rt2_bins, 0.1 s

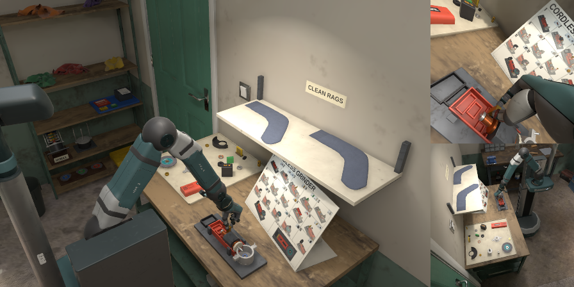R 72 -476 75, -2 19 -98, 3 -98 -19, 1, tips 15 34 124, 16 57 126, 6 45 63. Base. Camera -781 152 1139, 70 -47 -54, -57 -82 -2

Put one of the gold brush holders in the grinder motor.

0 128 129 128 124 129 128 255 128 128 128 128 128 128 128 128 128 128 128 128
